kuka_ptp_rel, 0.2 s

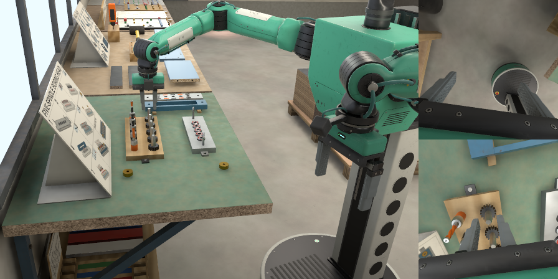R joints 101 64 -112 90 -85 78 -51, 602 -465 77, -1 0 -100, -97 24 1, 30. L joints -26 119 29 107 115 -83 29, 509 430 258, 0 0 -100, 0 -100 0, 110. Torso joints 621. Base. Camera 1015 911 675, -39 -80 -46, -91 42 4

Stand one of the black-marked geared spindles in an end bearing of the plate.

R: PTP_REL {A1 -1.60, A2 -0.26, A3 -0.20, A4 -0.25, A5 -0.60, A6 -1.65, A7 0.13}
